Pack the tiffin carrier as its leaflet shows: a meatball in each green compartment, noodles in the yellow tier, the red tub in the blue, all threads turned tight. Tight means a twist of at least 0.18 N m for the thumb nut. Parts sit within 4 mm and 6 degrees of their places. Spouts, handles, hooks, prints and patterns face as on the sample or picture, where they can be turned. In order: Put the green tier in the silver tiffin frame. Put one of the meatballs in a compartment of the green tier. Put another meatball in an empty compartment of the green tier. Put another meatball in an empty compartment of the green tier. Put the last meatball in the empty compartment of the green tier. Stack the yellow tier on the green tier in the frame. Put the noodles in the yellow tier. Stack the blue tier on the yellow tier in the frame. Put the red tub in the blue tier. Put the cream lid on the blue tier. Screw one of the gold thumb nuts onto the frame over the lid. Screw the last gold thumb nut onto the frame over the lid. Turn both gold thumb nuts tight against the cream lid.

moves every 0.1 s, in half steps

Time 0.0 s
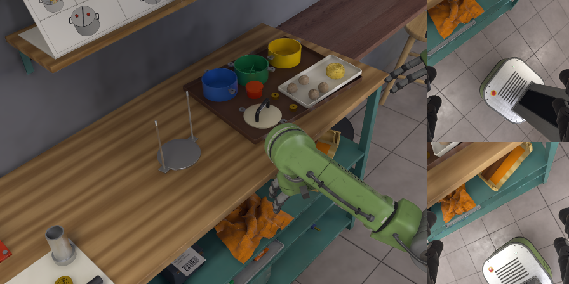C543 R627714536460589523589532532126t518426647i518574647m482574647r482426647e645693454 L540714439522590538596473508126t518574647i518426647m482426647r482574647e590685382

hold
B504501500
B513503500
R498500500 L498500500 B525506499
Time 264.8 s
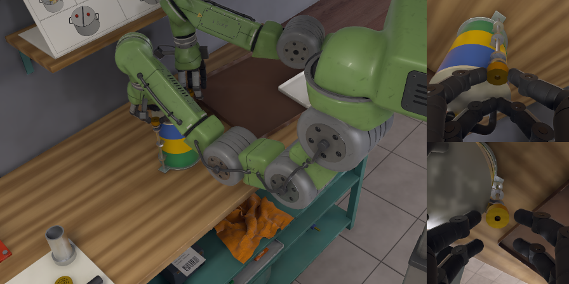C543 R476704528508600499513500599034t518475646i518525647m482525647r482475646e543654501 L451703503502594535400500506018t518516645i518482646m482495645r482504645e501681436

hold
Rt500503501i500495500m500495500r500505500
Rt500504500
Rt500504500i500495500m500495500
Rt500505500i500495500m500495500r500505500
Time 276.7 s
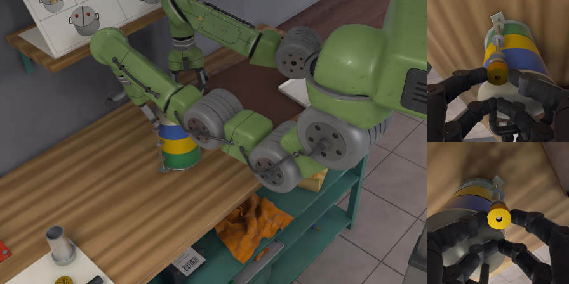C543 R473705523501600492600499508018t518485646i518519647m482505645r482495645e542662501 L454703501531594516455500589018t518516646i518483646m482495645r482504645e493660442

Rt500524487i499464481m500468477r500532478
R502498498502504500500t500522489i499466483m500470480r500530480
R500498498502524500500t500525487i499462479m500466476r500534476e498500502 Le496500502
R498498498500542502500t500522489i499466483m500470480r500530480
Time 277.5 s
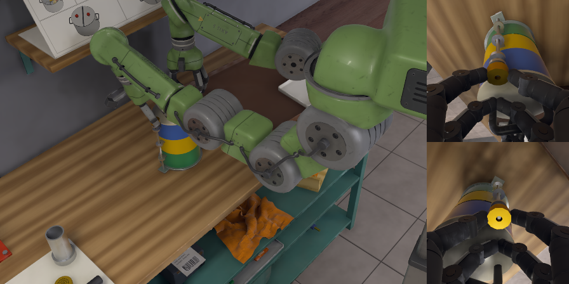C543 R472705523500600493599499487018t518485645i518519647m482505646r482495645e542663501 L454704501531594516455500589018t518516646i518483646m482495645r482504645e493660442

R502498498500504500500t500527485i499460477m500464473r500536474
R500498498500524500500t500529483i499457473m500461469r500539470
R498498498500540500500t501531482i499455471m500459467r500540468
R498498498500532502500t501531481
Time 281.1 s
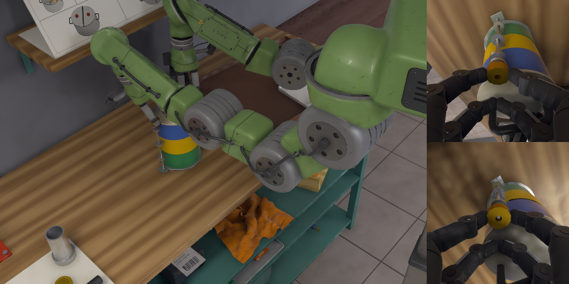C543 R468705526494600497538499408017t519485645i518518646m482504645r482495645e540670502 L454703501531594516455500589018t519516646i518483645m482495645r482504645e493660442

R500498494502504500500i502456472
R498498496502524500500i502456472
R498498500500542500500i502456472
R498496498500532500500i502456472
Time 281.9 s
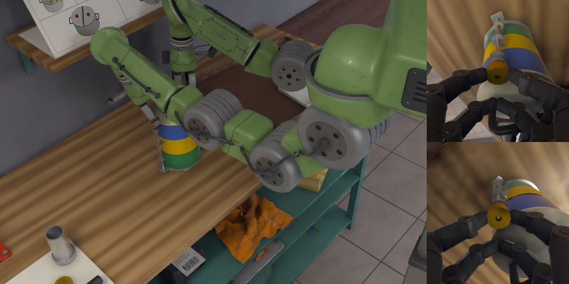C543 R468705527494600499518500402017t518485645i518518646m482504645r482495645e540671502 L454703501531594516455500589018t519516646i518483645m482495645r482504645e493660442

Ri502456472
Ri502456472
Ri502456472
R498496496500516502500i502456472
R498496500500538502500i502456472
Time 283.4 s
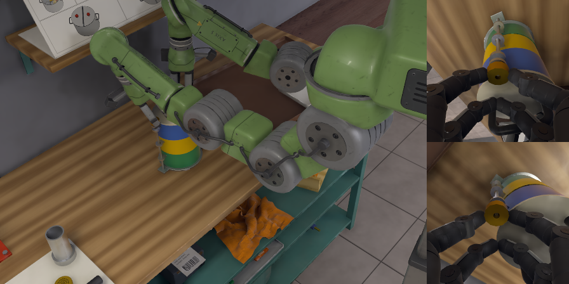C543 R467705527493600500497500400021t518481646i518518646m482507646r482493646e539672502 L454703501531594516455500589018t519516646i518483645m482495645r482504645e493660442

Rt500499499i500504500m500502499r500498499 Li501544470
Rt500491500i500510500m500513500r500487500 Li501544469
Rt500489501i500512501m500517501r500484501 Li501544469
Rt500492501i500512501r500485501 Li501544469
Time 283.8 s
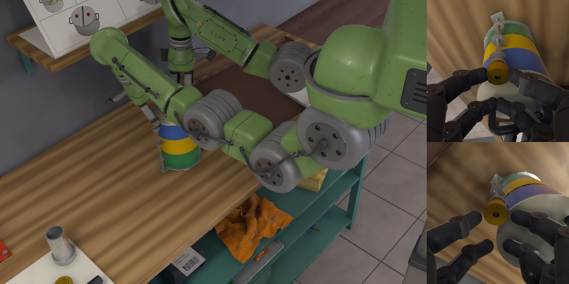C543 R467705527493600500497500400033t518474646i518523645m482516646r482484646e539672502 L454703501531594516455500589018t519516646i518483645m482495645r482504645e493660442

Rt500499501i500511501m500510501r500491501 Li501544470
R506496498500508500500t500503501m500507501 Li501544470
R510492500500522500500t500504501i500508502m500506501 Li501544470
R512494500500532500500t500503500 Li501544469
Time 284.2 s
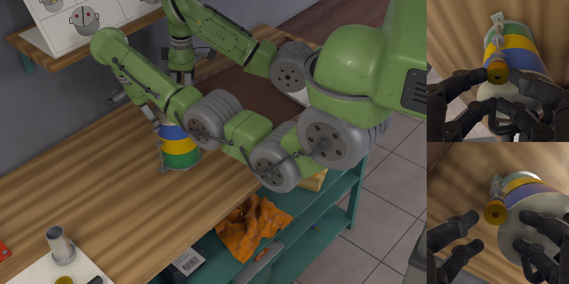C543 R468704528493600500490500400042t518473647i518532646m482525647r482475646e539672502 L454703501531594516455500589018t519516646i518483645m482495645r482504645e493660442

R512502500502536500500i500501501 Li501544469
R510506500502528500500i500494500m500499500 Li501544469
Ri500493500m500498500 Li501544470
Ri500493500 Li501544470
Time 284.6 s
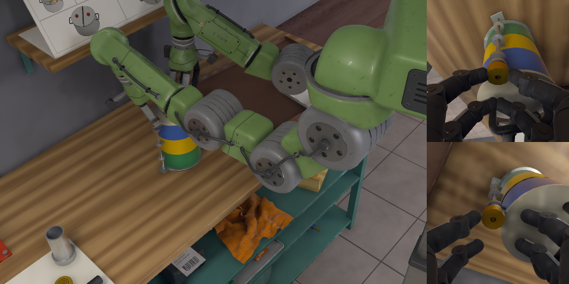C543 R469704527493600502472500404040t518475647i518531647m482527647r482475646e540673502 L454703501531594516455500589018t519516646i518483645m482495645r482504645e493660442

R504506502i500493500 Li501544470
Ri500494500 Li501544469
Li502544469
R504504502500498500500 Li502544469
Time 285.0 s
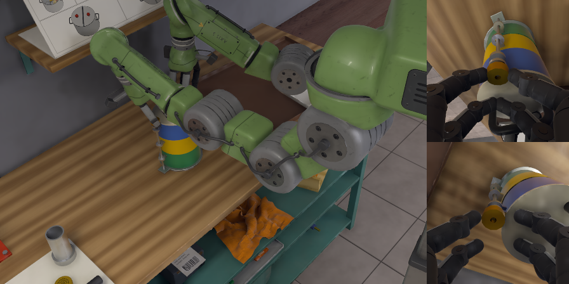C543 R469704528493600502471500404033t518475647i518524646m482526647r482475646e540673502 L454703501531594516454500589018t519516646i518483645m482495645r482504645e493660442

R504502506500494500500 Li502544470
R506502506i500501500 Li502544470
Ri500502500 Li502544470
Ri500501500m500499500 Li502544469
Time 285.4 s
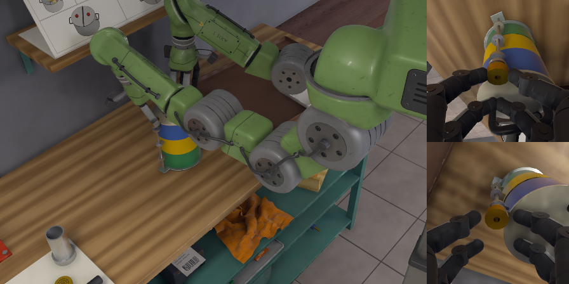C543 R469705528493600502474500404034t518475647i518525646m482525647r482475646e540673502 L454703501531594516455500589018t518516646i518483645m482495645r482504645e493660442

Li502544469
Li502544469
Rt500505500i500495500m500495500r500505500 Li502544470
Li502544470
Rt500505500m500495500 Li502544470
Rt500505500i500495500m500495500r500505500 Li502544469
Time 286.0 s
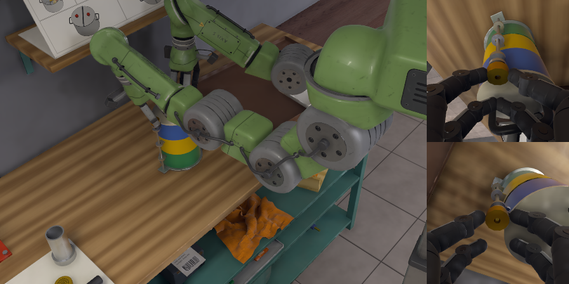C543 R469705529493600502474500404024t518480647i518520646m482520646r482480646e540673502 L454703501531594516455500589018t518516646i518483645m482495645r482504645e493660442

Rt500505500i500496500m500496500r500505500 Li502544469
Rt500501500i500495500m500495500r500505500 Li502544470
Rt500499500i500501500m500495500r500505500 Li502544470
Rm500495500r500505500 Li502544470
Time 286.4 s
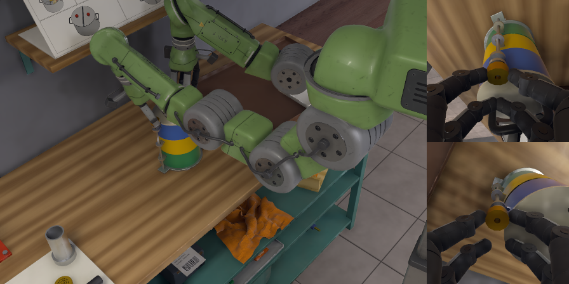C543 R469705529493600502474500403023t518480647i518519647m482515646r482485647e540673502 L454703501531594516455500589018t518516646i518483645m482495645r482504645e493660442

Rm500495500r500505500 Li502544469
Rm500495500r500505500 Li502544469
Rm500495500r500505500 Li502544469
Rm500495500r500505500 Li502544470
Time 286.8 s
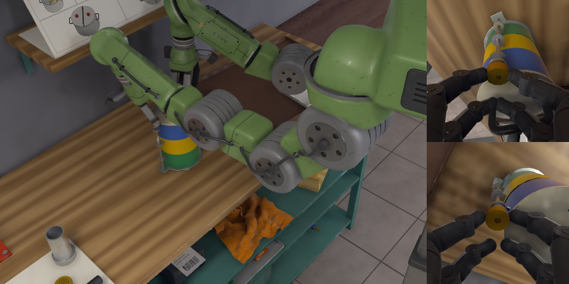C543 R469705529493600502474500403023t518480647i518520647m482509647r482491647e540673502 L454703501531594516455500589018t518516646i518483645m482495645r482504645e493660442

Rm500495500r500505500 Li502544470
Rt500502500i500499500m500497500r500502500 Li502544470
Rt500515494i500480492m500482490r500518490 Li502544469
Rt500527487i500464481m500467477r500533477 Li502544469
Rt500534480i500455470m500459465r500542465 Li502544470
Ri500456471m500460467r500540467 Li502544470
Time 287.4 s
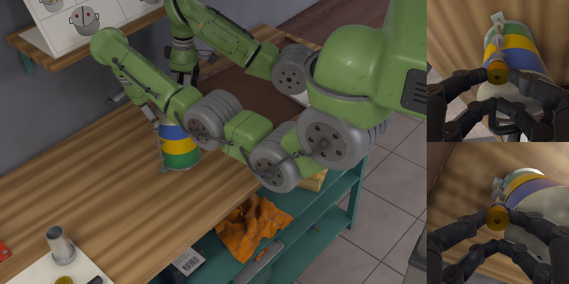C543 R469705529493600502474500403017t518484646i518517646m482504645r482495645e540673502 L454703501531594516455500589018t518516646i518483645m482495645r482504645e493660442

Rr500540467 Li502544470
Rm500461468 Li502544469
Li502544469
Li502544470
Li502544470
Li502544470
Li502544469
R504494498 Li502544469
Li502544470
Li502544470
Li502544470
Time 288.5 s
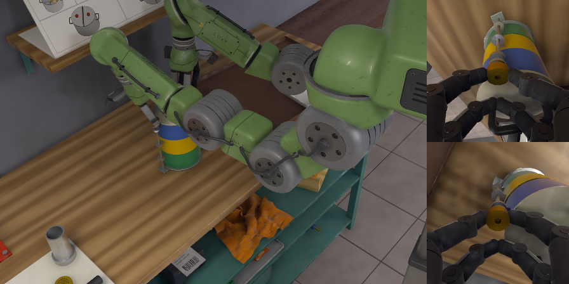C543 R469705529493600502474500403017t518484646i518517646m482504645r482495645e540673502 L454703501531594516454500589018t518516646i518483645m482495645r482504645e493660442

Li502544469
Li502544469
Li502544470
R504496500500516500500e496494502 Li502544470
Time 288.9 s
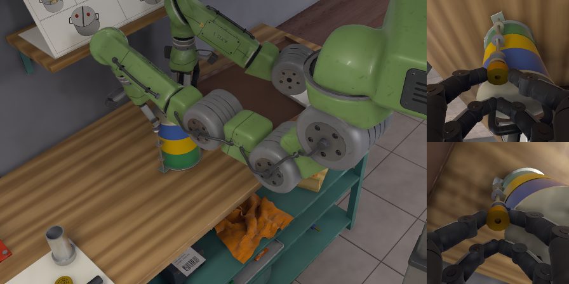C543 R469705529493600502473500404017t518484646i518517646m482504645r482495645e540674502 L454703501531594516455500589018t518516646i518483645m482495645r482504645e493660442

R506496504500538500500 Li502544470
R506494504500536500500 Li502544469
R504494500500518500500 Li502544469
Li502544469
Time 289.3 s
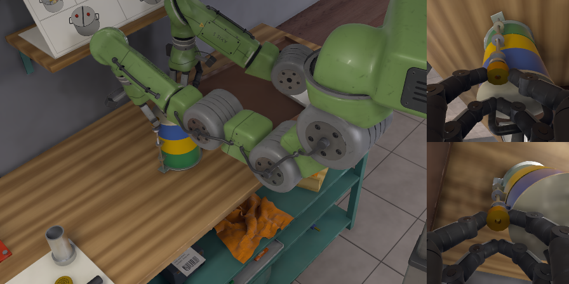C543 R469705529494600503455500411017t517484646i518517646m482504645r482495645e540674502 L454703501531594516455500589018t518516646i518483645m482495645r482504645e493660442

Li502544470
Rt501529485i500459475m500463473r500537472 Li502544470
Rt501514495i500479492m500481490r500519490 Li502544469
Rt500499500i500500501m500499500r500501500 Li502544469
Ri500501500m500501500r500499500 Li502544469
R504496500t500499499i500501499m500501499r500499499 Li502544470
Rt500499499i500502499m500501499r500499499 Li502544470
Rt500497499i500503499m500503499r500497499 Li502544469
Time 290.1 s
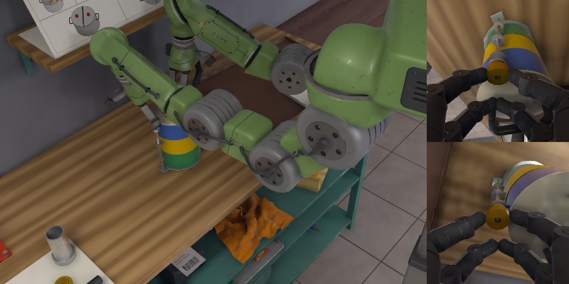C543 R469705529493600503455500411023t517480646i518520646m482507645r482493645e540673502 L454703501531594516455500589018t518516646i518483645m482495645r482504645e493660442

Rt501491500i500509500m500514501r500486501 Li502544469
Rm500516501r500484501 Li502544469
Rt501496501i500505501m500514501r500486501 Li502544470
Rt501501501i500501501m500508501 Li502544470
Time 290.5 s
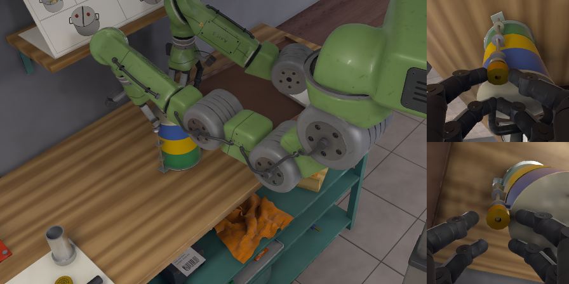C543 R469705530494600503455500411038t518472646i518526646m482521646r482479646e540673502 L454703501531594516455500589018t518516646i518483645m482495645r482504645e493660442

R504500496500488500500 Li502544470
R502500494500472500500i500501501 Li502544469
R502500494500472500500t500501500m500501500 Li502544469
Rr500499500e508480496 Li502544470
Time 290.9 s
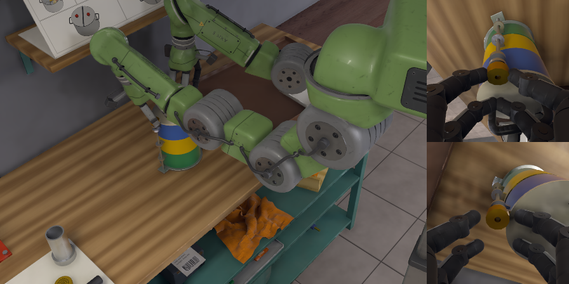C543 R469705529493600502468500405034t518475647i518525646m482524647r482476646e540673502 L454703501531594516455500589018t518516646i518483645m482495645r482504645e493660442

Ri500503501 Li502544470
Li502544470
Ri500504501 Li502544469
Re504490498 Li502544469
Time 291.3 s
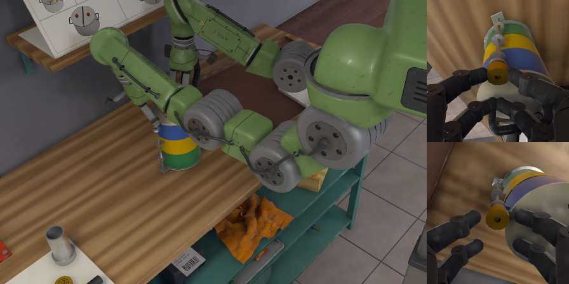C543 R469705529493600502469500405034t518475647i518525646m482525646r482475646e541671502 L454703501531594516455500589018t518516646i518483645m482495645r482504645e493660442

R506498496 Li502544469
R506498496502500502500i500504501 Li502544470
Ri500505501 Li502544470
Li502544470
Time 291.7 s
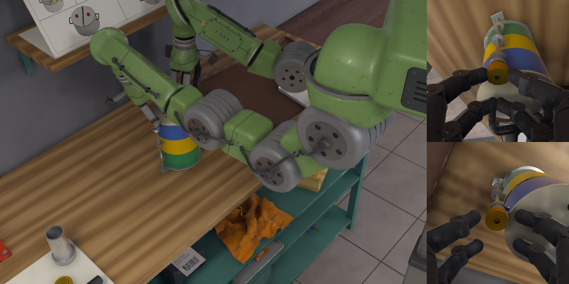C543 R469705529492600503469500405035t518475647i518526646m482525646r482475646e542671501 L454703501531594516455500589018t518516646i518483645m482495645r482504645e493660442

Li502544469
Rt500502500i500502501m500499500 Li502544469
Rt500505499i500496500m500495500r500504500 Li502544470
Rt500505500 Li502544470
R502500498500500500500t500505500i500495500m500495500r500504500 Li502544470
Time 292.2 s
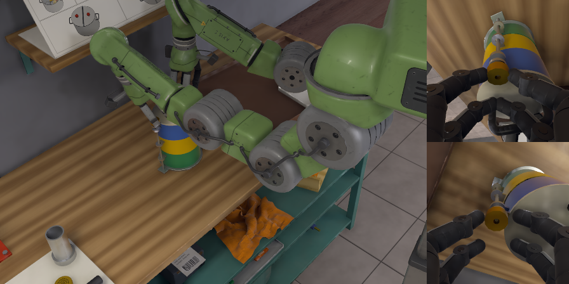C543 R469705528493600503469500405027t518479646i518523646m482521646r482478646e542671501 L454703501531594516455500589018t518516646i518483645m482495645r482504645e493660442

Rt500504500i500496500m500495500r500504500 Li502544469
Rt500499500i500496500m500495500r500504500 Li502544469
Ri500496500m500495500r500504500 Li502544470
R504498498t500499500i500496500m500495500r500504500 Li502544470
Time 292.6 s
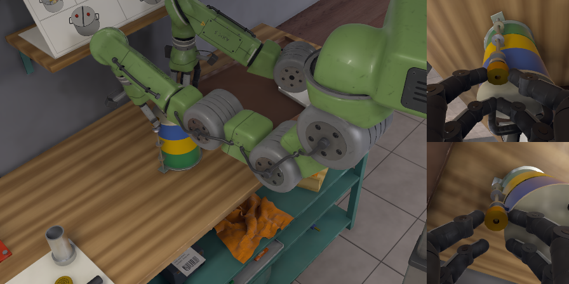C543 R469705528493600503469500405024t518479647i518518646m482515646r482482646e541671501 L454703501531594516455500589018t518516646i518483645m482495645r482504645e493660442

Ri500496500m500495500r500504500 Li502544470
Ri500496500m500495500r500504500 Li502544469
Ri500501500m500495500r500504500 Li502544469
Ri500501500m500495500r500504500 Li502544469
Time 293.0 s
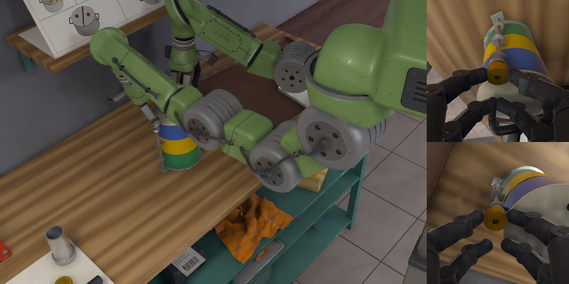C543 R469705528493600503469500405023t518478647i518518647m482510647r482486646e541671501 L454703501531594516455500589018t518516646i518483645m482495645r482504645e493660442

Rm500495500r500504500 Li502544470
R504498500m500495500r500504500 Li502544470
Rr500504500 Li502544470
Rr500504500 Li502544469
Rr500505500 Li502544469
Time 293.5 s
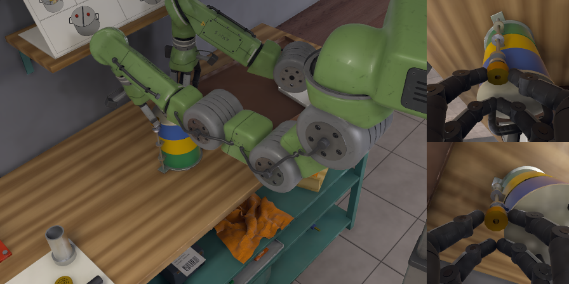C543 R469705528493600503469500405023t518479647i518518647m482505647r482491647e541671501 L454703501531594516455500589018t518516646i518483645m482495645r482504645e493660442

Rr500505500 Li502544469
Rt500510496i500487495m500487493r500512494 Li502544470
Rt500523491i500469485m500470481r500528482 Li502544470
Rt500532482i500456471m500457465r500540467 Li502544470
Rt500532482i500456470m500457464r500541466 Li502544469
Rt500532482 Li502544469
Rr500540467 Li502544470
Ri500456470 Li502544470
Rt500529485i500459474m500461469r500538472 Li502544470
Rt500514495i500479491m500480489r500519490 Li502544469
Rt500499500i500500501m500499500r500501500 Li502544469
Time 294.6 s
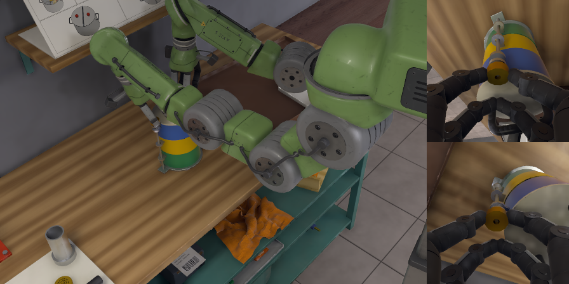C543 R469705528492600503469500405018t518482646i518516646m482504646r482494645e542672501 L454703501531594516455500589018t518516646i518483645m482495645r482504645e493660442

Ri500501500m500501500r500499500 Li502544470
Rt500499500i500501500m500501500r500499500 Li502544470
Rt500499499i500502499m500501499r500499499 Li502544469
Rt500497499i500503499m500503499r500497499 Li502544469
Rt500491500i500509500m500513500r500486500 Li502544469
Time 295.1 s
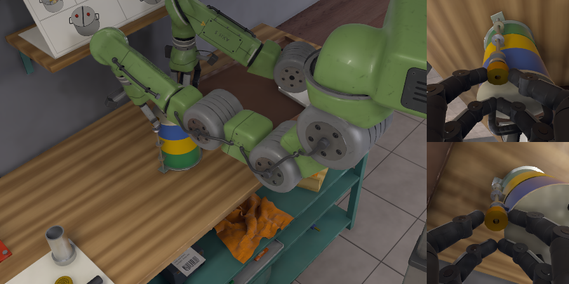C543 R469705528493600503469500405024t518478646i518519646m482507646r482491646e541671501 L454703501531594516455500589018t518516646i518483645m482495645r482504645e493660442

Ri500508501m500518501r500484501 Li502544470
Rt500495501i500504501m500516501 Li502544470
Rt500501500 Li502544469
Rt500503501i500502501 Li502544469
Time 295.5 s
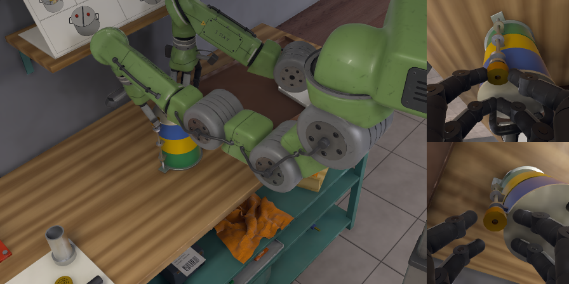C543 R469705529492600503469500405036t518471646i518524646m482523647r482476647e541671501 L454703501531594516455500589018t518516646i518483645m482495645r482504645e493660442

R502500498t500504501 Li502544469
R500500498m500502500 Li502544470
Rt500501500 Li502544470
Ri500503501 Li502544469
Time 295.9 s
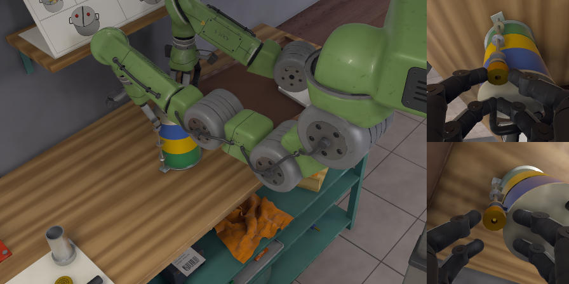C543 R469705529492600503469500405032t518475647i518524646m482525647r482475647e541671502 L454703501531594516455500589018t518516646i518483645m482495645r482504645e493660442

Li502544469
Ri500504501 Li502544470
Li502544470
Li502544470
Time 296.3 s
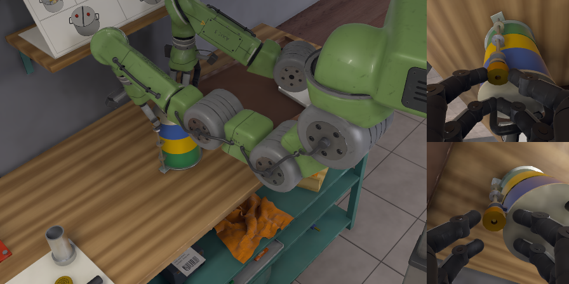C543 R469705529492600503469500405033t518475647i518524646m482525647r482475647e541671501 L454703501531594516455500589018t518516646i518483645m482495645r482504645e493660442

Ri500504501 Li502544469
Ri500505501 Li502544469
Li502544469
Li502544470
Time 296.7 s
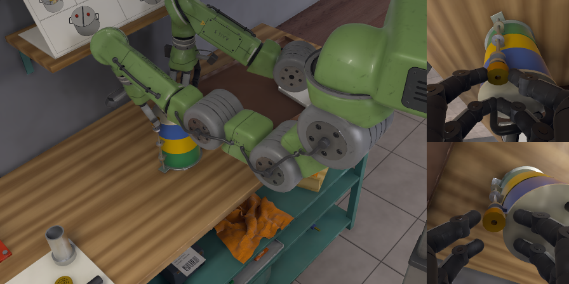C543 R469705529492600503469500405034t518475647i518525646m482525647r482475647e541671501 L454703501531594516455500589018t518516646i518483645m482495645r482504645e493660442

R502500500500496500500 Li502544470
R500500502500492500500 Li502544470
Li502544469
Li502544470
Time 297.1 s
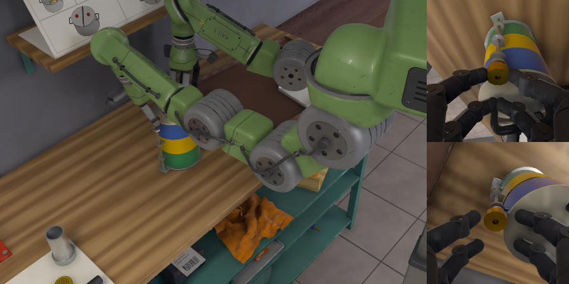C543 R469705529493600502473500404035t518475647i518526646m482526647r482475647e541671502 L454703501531594516455500589018t518516646i518483645m482495645r482504645e493660442

R502500498500498500500 Li502544469
Li502544470
Rt500501500m500499500r500501500 Li502544470
Rt500506500i500496501m500495500r500505500 Li502544469
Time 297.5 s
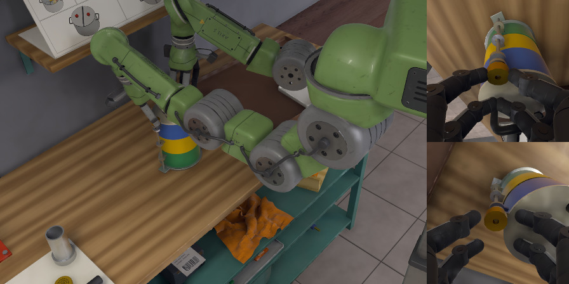C543 R469705529493600502474500404035t518475647i518526646m482525647r482476647e541670502 L454703501531594516455500589018t518516646i518483645m482495645r482504645e493660442

Ri500496500 Li502544469
Rt500506500i500495500m500495500r500505500 Li502544470
Rt500501500i500495500m500495500r500505500 Li502544470
Ri500495500m500495500r500505500 Li502544469
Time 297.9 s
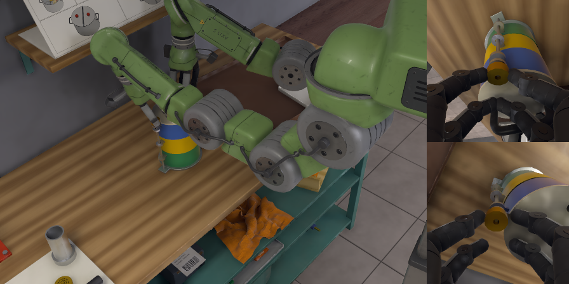C543 R469705529493600502473500404025t518480647i518521647m482519647r482482647e541671502 L454703501531594516455500589018t518516646i518483645m482495645r482504645e493660442

Ri500495500m500495500r500505500 Li502544469
Ri500495500m500495500r500505500 Li502544469
Ri500495500m500495500r500505500 Li502544470
Ri500499500m500495500r500505500 Li502544470
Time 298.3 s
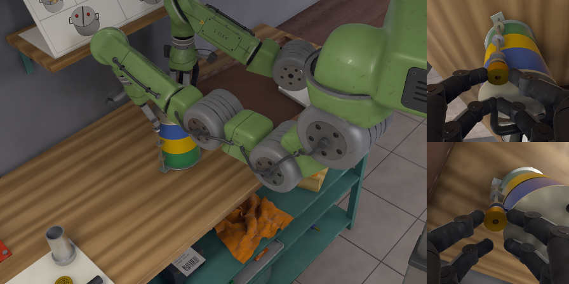C543 R469705529493600502474500404022t518479647i518517647m482513647r482487647e541671502 L454703501531594516455500589018t518516646i518483645m482495645r482504645e493660442

Rm500495500r500505500 Li502544470
Rm500495500r500505500 Li502544469
Rm500495500r500506500 Li502544469
Rm500495500r500505500 Li502544469
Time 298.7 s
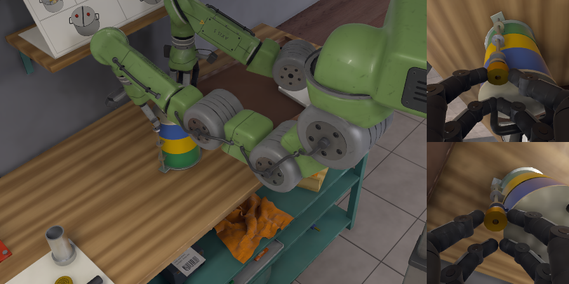C543 R469705529493600502473500404022t518479647i518517647m482508647r482493647e541671502 L454703501531594516455500589018t518516646i518483645m482495645r482504645e493660442

Rt500509497i500489496m500491496r500510495 Li502544470
Rt500522491i500471486m500474484r500526484 Li502544470
Rt500532483i500457473m500461470r500539469 Li502544470
Rt500534480i500455468m500459466r500541466 Li502544469
Rt500534481 Li502544469
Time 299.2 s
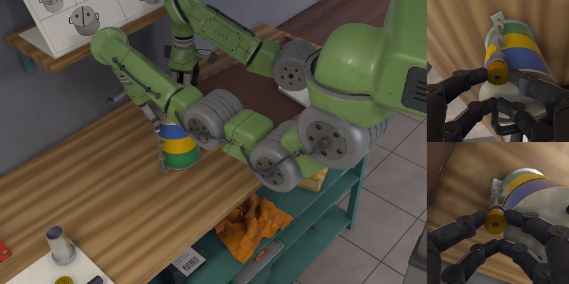C543 R469705529493600502473500404015t519482646i518513646m482505645r482496645e541671502 L454703501531594516455500589018t518516646i518483645m482495645r482504645e493660442

Ri500457470 Li502544469
Rm500460468 Li502544470
Li502544470
Li502544469
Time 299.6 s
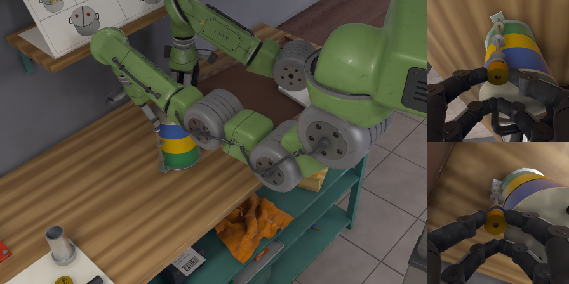C543 R469705529493600502474500404015t519482646i518514646m482505645r482496645e541671502 L454703501531594516454500589018t518516646i518483645m482495645r482504645e493660442

Li502544469
Rt500524489i500467482m500469480r500531479 Li502544469
Rt500507497i500489496m500490495r500510495 Li502544470
Rt500499500i500501500m500501500r500499500 Li502544469
Rt500499500m500501500r500499500 Li502544469
Rt500499500i500501500m500501500r500499500 Li502544469
Ri500501499m500501499r500499499 Li502544469
Rt500495500i500506500m500508500r500492500 Li502544469
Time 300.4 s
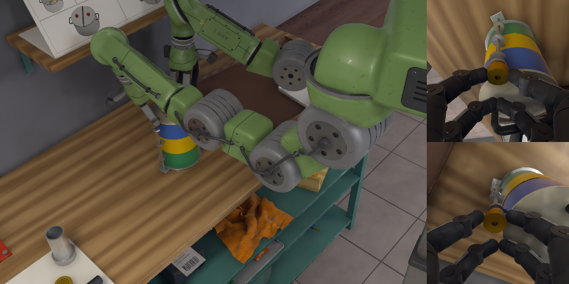C543 R469705529493600502474500404022t519478646i518517646m482508645r482493646e541671502 L454703501531594516454500589018t518516646i518483645m482495645r482504645e493660442

Rt500491500i500509500m500516501r500483501 Li502544469
Rt500491500r500483501 Li502544469
Rt500497500m500511501 Li502544470
R502498500t500502500 Li502544470
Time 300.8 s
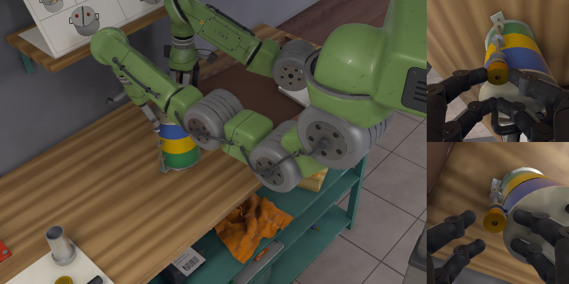C543 R469705529493600502473500404038t519470647i518524646m482522647r482476646e541671502 L454703501531594516454500589018t518516646i518483645m482495645r482504645e493660442

R498498502500498500500t500504500m500504500 Li502544469
R494500502500496500500t500504500 Li502544469
R496500502m500503500 Li502544469
Li502544470
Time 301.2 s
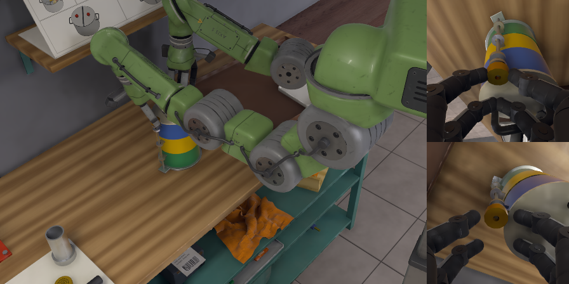C543 R467705530493600501475500403034t519474646i518524646m482525646r482475646e540670503 L454703501531594516455500589018t518516646i518483645m482495645r482504645e493660442

Ri500502501 Li502544470
Li502544469
Li502544469
R504500496502498500500i500502501m500500501 Li502544469
Rm500499500 Li502544470
Li502544470
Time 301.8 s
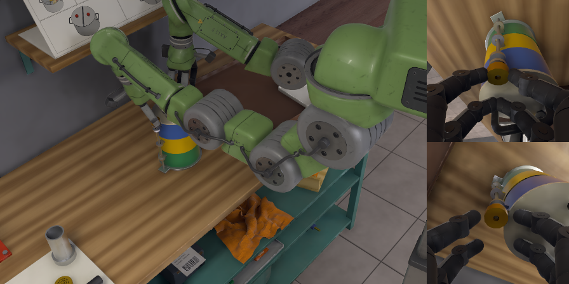C543 R467705530493600502476500403033t519475646i518524646m482525646r482475646e540670502 L454703501531594516455500589018t518516646i518483645m482495645r482504645e493660442

Li502544470
Li502544469
Li502544469
Rt500503500i500498501m500497500r500503500 Li502544469
Rt500505500i500496500m500495500r500505500 Li502544470
Li502544470
Rt500505500i500495500m500495500r500505500 Li502544470
Rt499500500i500496500m500495500r500505500 Li502544469
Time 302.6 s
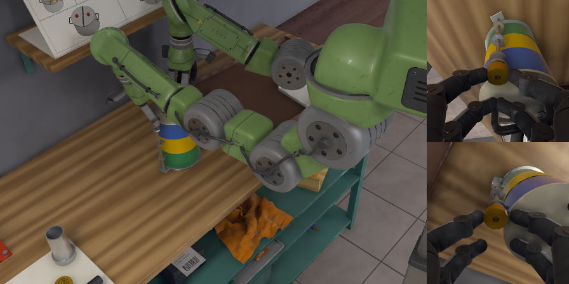C543 R467705530493600502476500403024t519479647i518520646m482520646r482480646e540670502 L454703501531594516455500589018t518516646i518483645m482495645r482504645e493660442

Rt500499500i500496500m500495500r500505500 Li502544469
Rt500499500i500496500m500495500r500505500 Li502544469
Ri500501500m500495500r500505500 Li502544470
Rm500495500r500505500 Li502544470
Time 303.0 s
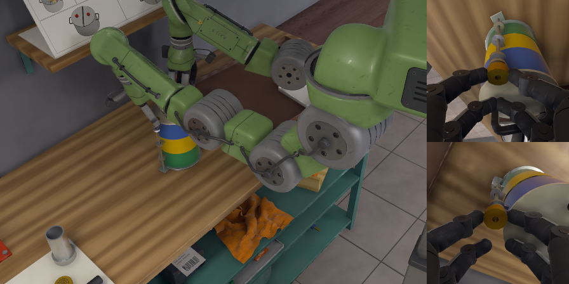C543 R467705529493600502476500403023t518478647i518517647m482515646r482486647e540670502 L454703501531594516455500589018t518516646i518483645m482495645r482504645e493660442

Rm500495500r500505500 Li502544470
Rm500495500r500505500 Li502544469
Rm500495500r500505500 Li502544469
Rm500495500r500505500 Li502544469
